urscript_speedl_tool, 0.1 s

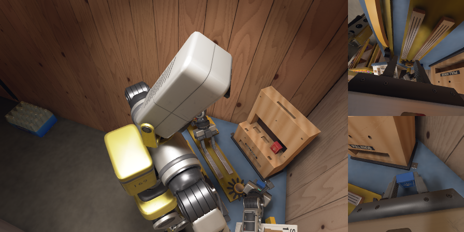R 416 987 333, 51 61 60, 77 -1 -64, 40. L 177 934 505, 26 77 -59, 91 0 40, 44. Base. Camera 1018, -1 79 61, 100 1 0

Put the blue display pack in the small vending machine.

speedl(in_tool([0.018, 0.000, -0.017, 0.00, 0.00, 0.00]), a=5) # right
rq_move(168) # right
speedl(in_tool([0.000, 0.000, 0.000, 0.00, 0.00, 0.00]), a=5) # left
rq_move(154) # left
set_base([0.000, 0.000, 0.00])
